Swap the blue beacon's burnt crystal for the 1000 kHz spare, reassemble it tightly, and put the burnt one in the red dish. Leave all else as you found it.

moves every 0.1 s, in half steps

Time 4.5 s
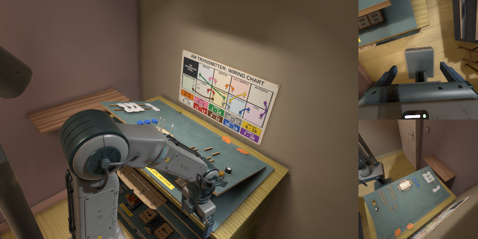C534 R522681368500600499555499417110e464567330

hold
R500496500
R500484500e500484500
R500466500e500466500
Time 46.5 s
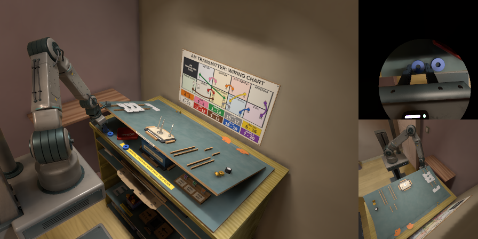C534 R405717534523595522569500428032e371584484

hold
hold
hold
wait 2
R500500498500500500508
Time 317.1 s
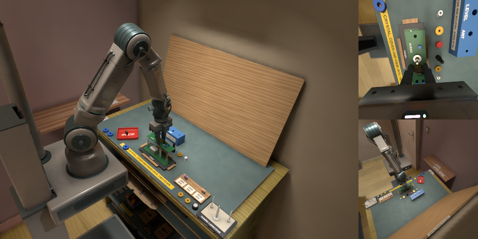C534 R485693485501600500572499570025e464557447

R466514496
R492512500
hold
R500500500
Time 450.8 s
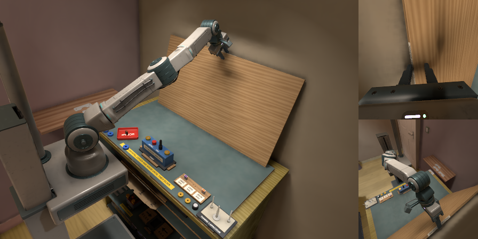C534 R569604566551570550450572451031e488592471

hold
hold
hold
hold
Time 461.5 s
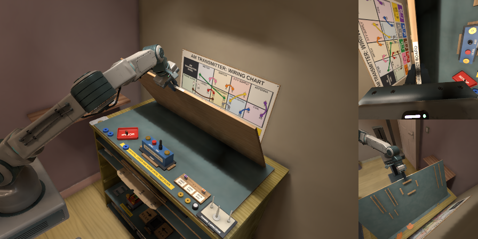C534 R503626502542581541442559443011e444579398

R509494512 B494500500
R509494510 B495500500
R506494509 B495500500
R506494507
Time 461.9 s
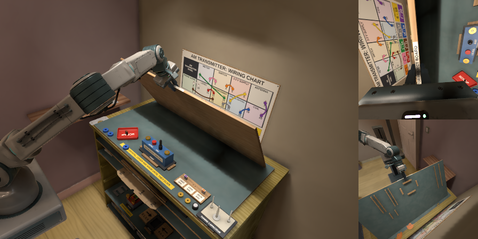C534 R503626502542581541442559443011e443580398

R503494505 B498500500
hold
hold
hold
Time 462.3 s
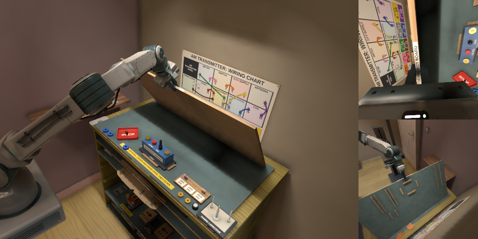C534 R503626502542581541442559443011e443580398

R495504495501500498500
R489510486505500497500
R476524475510500491500
R465538463513500487500
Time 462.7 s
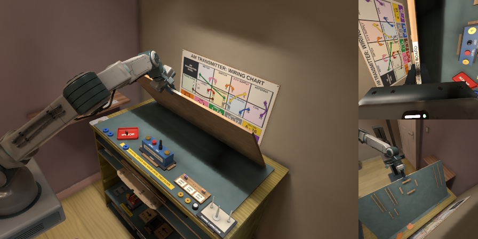C534 R499631499546577544445564447011e441578393

R454554453517500484500
R449562448517500484500e453448456
R449564450515500484500e462462470
R452566454513500487500e495496462
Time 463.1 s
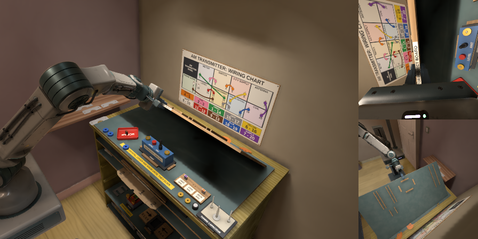C534 R490645489556564553454577455011e433568384

R455570455513500487500e540544443
R455580455515500486500e569582436
R457586457515500484500e577606443
R460590460515498484500
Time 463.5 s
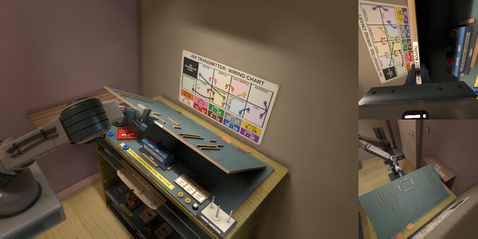C534 R481661481564548560465587466011e446584371

R466588467515498486500
R471580472513498487500
R479564480510498491500
R487542487505498495500
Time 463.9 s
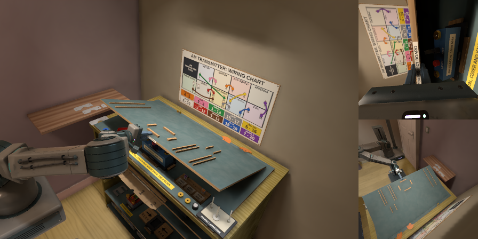C534 R475677476568534565475594476011e457609366

R492522494502498500500
hold
hold
hold
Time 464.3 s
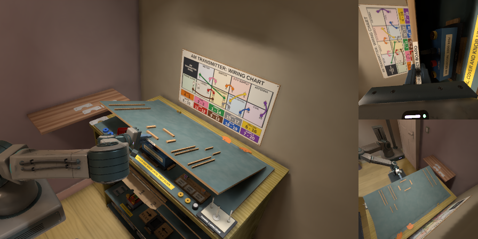C534 R474679475568533565476594477011e458613366

R498498500499500502500
R498502499
R498504499500500500500
R498506499
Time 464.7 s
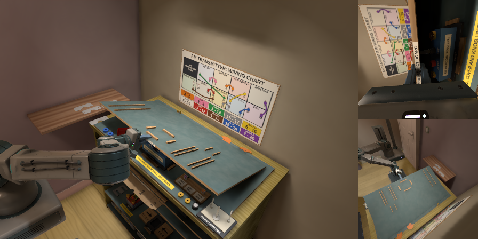C534 R474679475568532565477595478011e458615366

R498506499
R495510497500500500500
R495514497
R500500500
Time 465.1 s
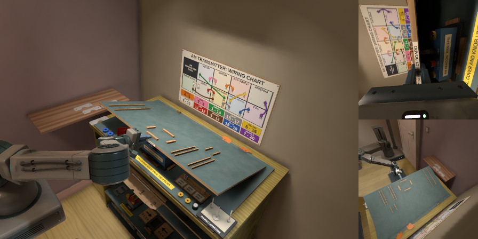C534 R474679475568532566477595478011e458615366

hold
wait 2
R498500500
hold
R498500500500500500517
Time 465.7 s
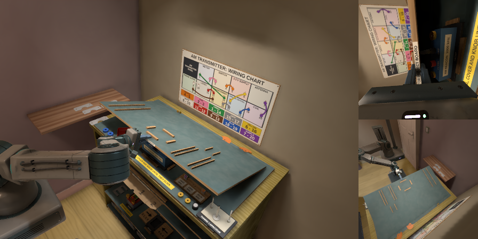C534 R474679475568532565477595478011e458615366

hold
hold
hold
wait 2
R473486472
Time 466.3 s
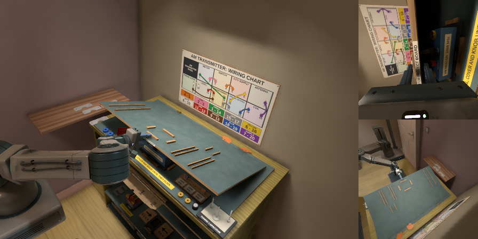C534 R474680475568532566477595478028e458615366

R454476443500498500494
R482476422
R535486414e458474401
R578494397e442478376
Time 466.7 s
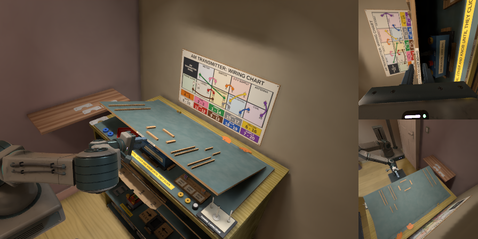C534 R472676462568532566477595478022e453609352

R591496382e428480369
R589500382492492502500e419470383
R585508390480480503500
R582514394464464502500
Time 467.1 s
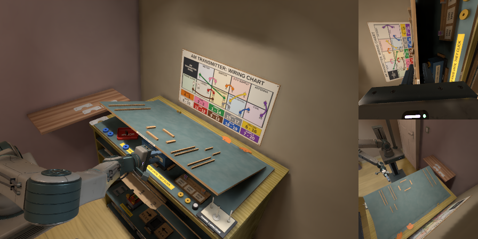C534 R490676438564536568478593471022e437603329

R577522391449452502500
R578528387435442495500
R581532382427436486500
R585536383426434472500
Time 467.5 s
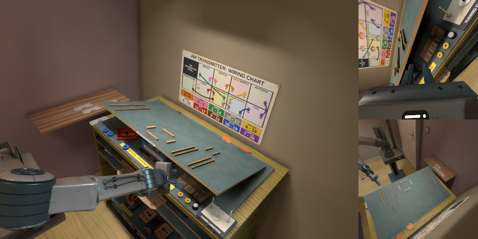C534 R504680418543560568496576435022e430597324

R586536387427436462500
R585536398437444451500
R584532410450450444500
R577534426466458444500
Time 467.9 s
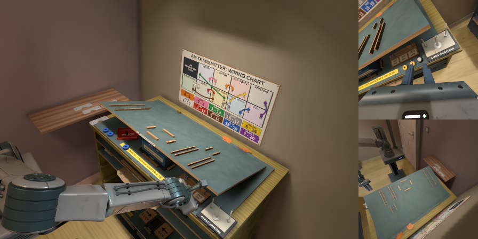C534 R522688395538577551545532417022e433603324

R569532443480466449500
R556532466491478461500
R546532487496486474500
R540536511499492486500
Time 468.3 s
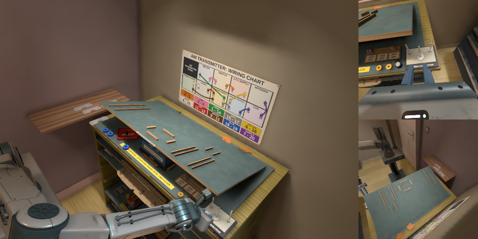C534 R537695384552569550569502427022e435619318

R537544526
R532544531e534540529
R528536530e529534528
R517520519
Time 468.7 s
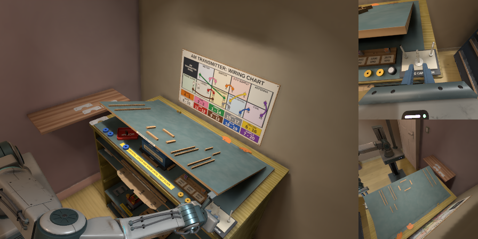C534 R543703390552568551570500429022e441628323

hold
R500500500
hold
R501500504
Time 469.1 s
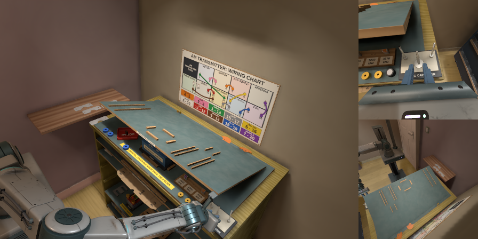C534 R544705391552568551570500428022e442629324

R513506513
R529514526
R534522531
R527526527
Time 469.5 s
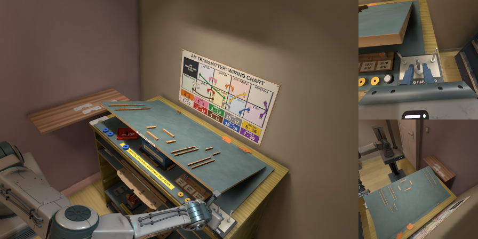C534 R549707395552568551570500428022e446633329

R518522516
R511514510
R505506505
hold
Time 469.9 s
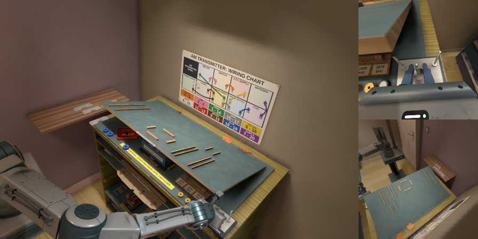C534 R552710398552568551570500428022e448636332

hold
R500500500500500500478
hold
hold
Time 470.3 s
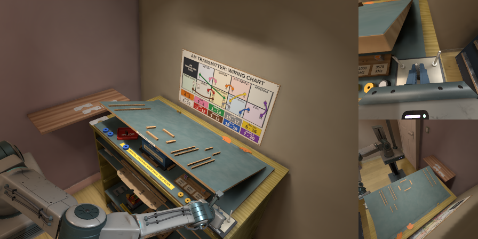C534 R552711398552568551570500428007e448636332

hold
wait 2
R500492500
R500486500
R495482497
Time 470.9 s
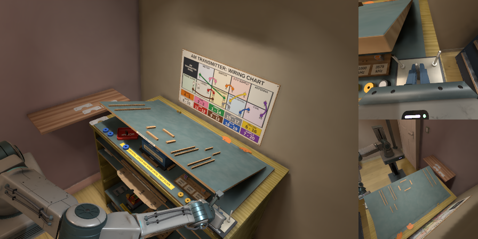C534 R552711398552569551570500428007e448636332

R489478490
R484476483
R478478476
R468474469
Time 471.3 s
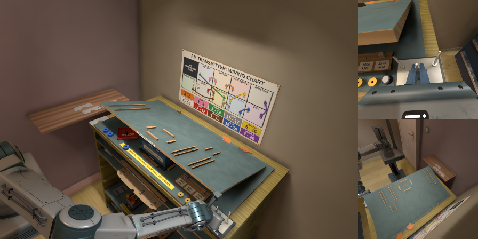C534 R548708394552569551570500428007e446633329

R461472464
R453472456e457478448
R448476453
R449472448
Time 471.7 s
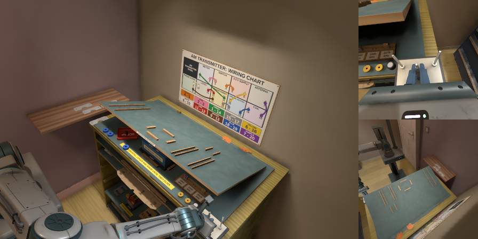C534 R539704385552569551570500428007e438628320

R452466454
R461464464
R472458476
R485442489
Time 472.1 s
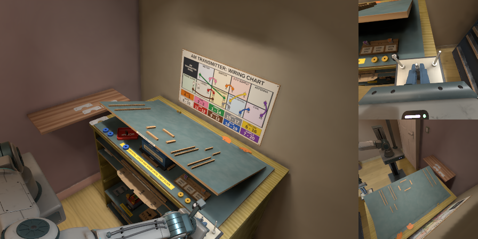C534 R532698378552569551570500428007e430622313

R495418497
R498396500
R498384500
R498388500e479456499
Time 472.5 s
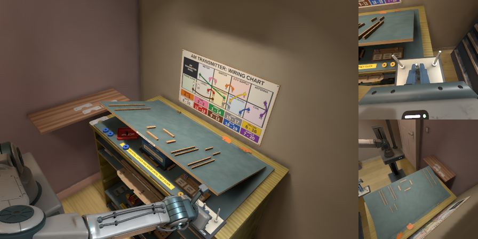C534 R532681378552569551570500428007e426612313

R497402503e484466500
R491426512e489466505
R484444528e493458512
R472456554
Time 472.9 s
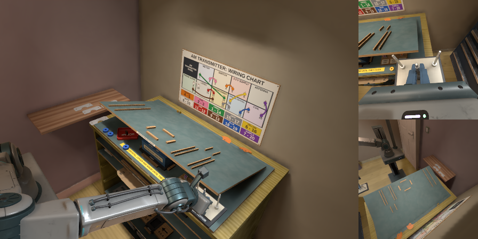C534 R530666382552569551570500428007e423604314

R464460572
R455466589
R450470594
R453476595
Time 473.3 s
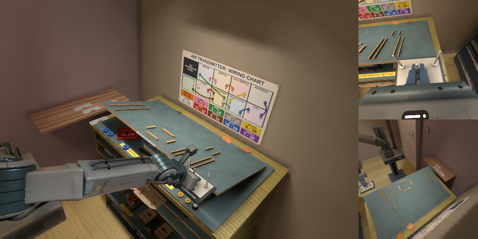C534 R521660400552568551570500428007e423589323

R456482593
R463490589498498500500
R469494585
R475498586495500503500
